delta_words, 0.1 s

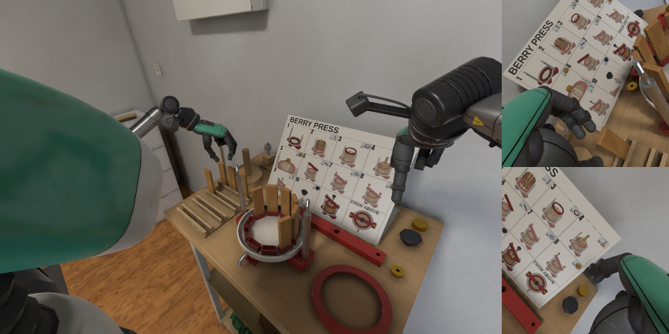R 259 287 360, 0 100 0, 48 0 88, 96, tips 15 -12 123, 23 106 124, 6 106 125, -10 40 66, -21 39 60. L -127 370 644, 12 99 0, -99 12 -11, 27, tips 15 -25 124, 24 -68 125, 6 -68 125, -10 -40 66, -22 -39 60. Base. Camera 580, -5 54 84, 100 10 0

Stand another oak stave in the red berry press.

R right 0t500500500i500500500m500500500r500500500l500500501 L left 19 down 4 away 15 ccw 10 open 1t500501500i500500500m500500500r500500500l501500499 B500500500
